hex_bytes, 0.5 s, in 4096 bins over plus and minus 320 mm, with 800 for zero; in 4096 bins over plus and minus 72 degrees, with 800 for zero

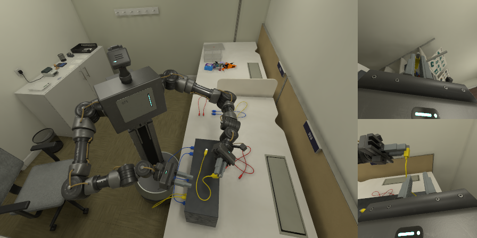R -16 710 319, 96 13 -25, -23 -13 -96, 29. L 107 666 330, -39 -3 -92, -63 -72 29, 13. Base. Camera 1127, -6 71 70, 100 9 0

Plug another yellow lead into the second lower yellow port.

8068028B97FE80B7FBBD378B74888F7FE7FD786FF1800800800
